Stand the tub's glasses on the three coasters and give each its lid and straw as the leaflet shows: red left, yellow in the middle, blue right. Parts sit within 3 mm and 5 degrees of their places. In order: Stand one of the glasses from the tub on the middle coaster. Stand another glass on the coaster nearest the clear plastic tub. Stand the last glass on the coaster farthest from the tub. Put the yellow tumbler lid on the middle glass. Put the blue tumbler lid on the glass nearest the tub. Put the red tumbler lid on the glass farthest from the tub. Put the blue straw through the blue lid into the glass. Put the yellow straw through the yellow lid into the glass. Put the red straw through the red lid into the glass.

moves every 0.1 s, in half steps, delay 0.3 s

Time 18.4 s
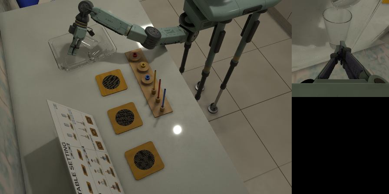C559 R409776489462575445547464419000e513766505

R492506516
R492506516
R494506509
R497502502
R499492498
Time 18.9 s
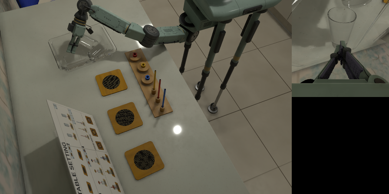C559 R407777493462575445547464419000e511766507

R500480500500500500530
R501470502
R503470500
R500482497
hold
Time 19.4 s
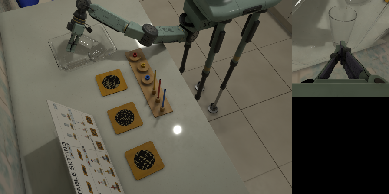C559 R406776494463575445547464419000e510765510

hold
hold
R517502500502506493540
R533504498507512485540
R546504496510516480540
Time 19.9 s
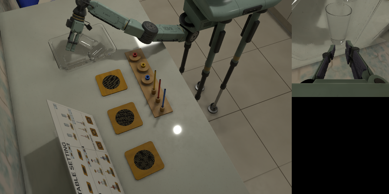C559 R406771494463575445547464419030e510763512

R552506496512520476540
R556510499511520475535
R557510500510518473500
R554510503510512473500
R545508507509506476500
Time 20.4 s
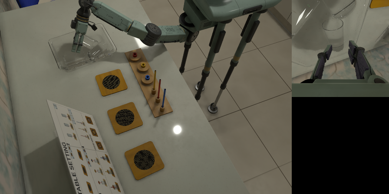C559 R415772494467583454532464412053e514762506

R519504516508492484500
R492502523505480494500
R473500525501474504500
R466498518499472508500
R465500510498476511500
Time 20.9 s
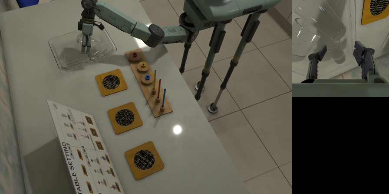C559 R427774495481591464519467407079e517761505

R470502507497482510500
R482502503498490507500
R494500502
hold
hold
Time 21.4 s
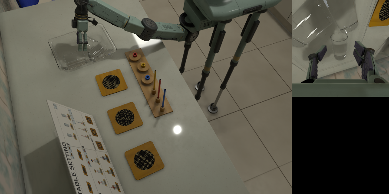C559 R419774500484590460540469414079e508762516

R491518492498502504500
R484536482493504508500
R483544477492504509500
R489540481494504509500e512528456
R493536483498504507500
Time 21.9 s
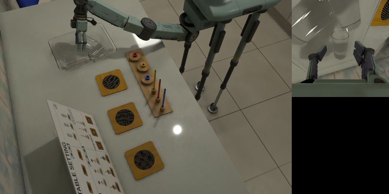C559 R418776499483589459542469415079e508762515

R495532484498502504500
R497526490
R498520494
R499512496
hold
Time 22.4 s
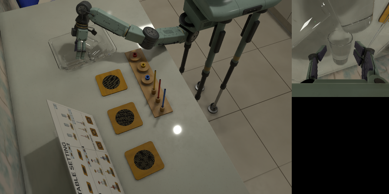C559 R415786494476586455541467415079e511768506

hold
R500500500500500500460
R500500500500500500460
R500500500500500500460
R500500500500500500460
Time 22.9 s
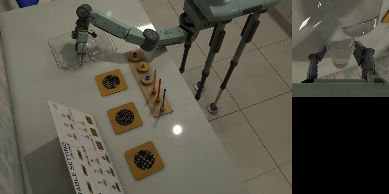C559 R414789493476586455541467415079e512770504

R500500500500500500460
R500500500500500500460
R500500500500500500490
R500500500500500500490
R500500500500500500490
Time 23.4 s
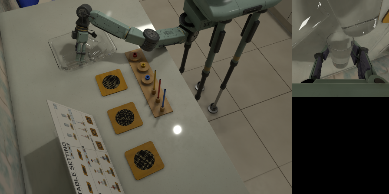C559 R414789493476586455541467415060e512770504

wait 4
R500480500
R502460499500498503500
R504454499500486507500
R505458496501474514500
R505464494500468517500
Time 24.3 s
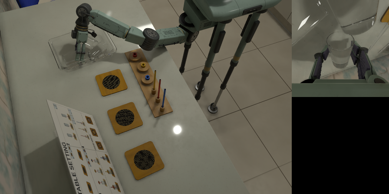C559 R414788493476586455541467415060e511769505

R507468490500468517500
R511470487500468517500
R512474486501468519500
R513474483500468520500
R513474483500468520500
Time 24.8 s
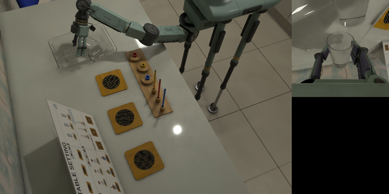C559 R416776491476583450565475428060e511764509

R513478483501470519500
R514482482501472519500
R513484483499476516500
R511486487499482513500
R505492494500490507500
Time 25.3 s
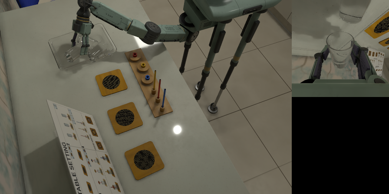C559 R419770487477579444586489450060e513762509

hold
hold
hold
R502498499500490507500
R505496496502480513500
R507494492502474516500
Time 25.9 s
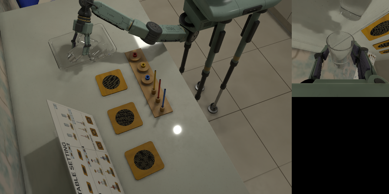C559 R421768485478578441592496460060e515761508

R509496488501472519500
R512498486501468522500
R514498485501468522500
R514498482502470523500e507508485
R517498480502470523500
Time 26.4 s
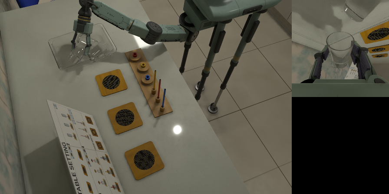C559 R423767483479576438597507477060e515760507

R519500476501470522500
R518500477501470522500
R519500476501470524500
R521500475499470523500
R521500472499470523500
